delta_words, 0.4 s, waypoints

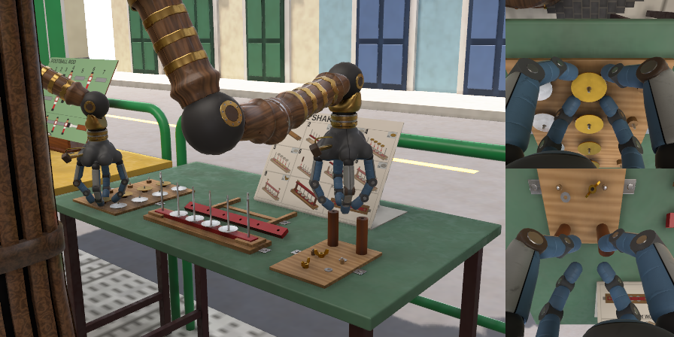R 201 407 1290, 0 100 0, -4 0 100, 39, tips 0 -30 179, 29 0 179, 0 29 179, -29 0 179. L -467 502 1689, 0 100 0, -100 0 -5, 49, tips 0 34 179, 35 0 179, 0 -34 179, -35 0 179. Base. Camera 520, 0 24 97, 100 2 0

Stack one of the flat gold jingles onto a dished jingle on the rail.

R right 0 open 1t500500500i500500500m500500500r500500500 L up 2 tipaway 0 close 19t500495499i493500498m500507498r507500498 B500500500
